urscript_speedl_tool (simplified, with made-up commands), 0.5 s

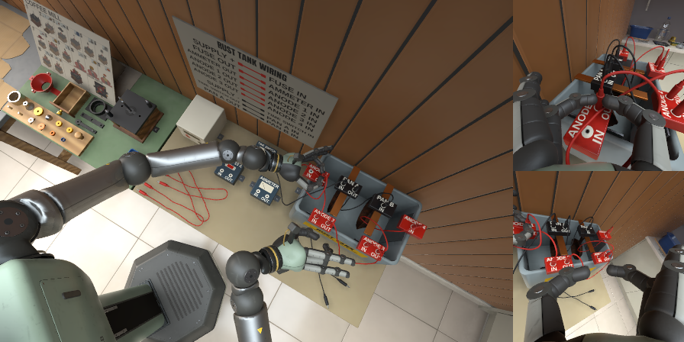R 165 808 37, 86 44 28, 50 -58 -65, 22, tips 0 -21 129, 23 101 131, 0 19 131, -23 95 135. L 208 945 248, 96 20 -19, -19 -2 -98, 5, tips 0 14 129, 23 -86 141, 0 -9 131, -23 -86 141. Base. Camera 1969, -1 96 27, 100 1 0

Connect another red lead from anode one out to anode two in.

right: speedl(in_tool([0.000, 0.000, -0.001, 0.00, 0.00, 0.00]), a=5)
right: rq_move(212)
right: set_thumb([0.000, 0.000, 0.000])
right: set_index([0.000, 0.000, 0.000])
right: set_middle([0.000, 0.000, 0.000])
right: set_ring([0.000, 0.000, 0.000])
left: speedl(in_tool([0.001, 0.001, -0.002, 0.00, 0.00, 0.00]), a=5)
left: rq_move(209)
left: set_thumb([0.000, 0.013, 0.004])
left: set_index([0.000, -0.016, -0.014])
left: set_middle([0.000, -0.020, 0.004])
left: set_ring([0.000, -0.011, -0.009])
set_base([0.000, 0.000, 0.000])
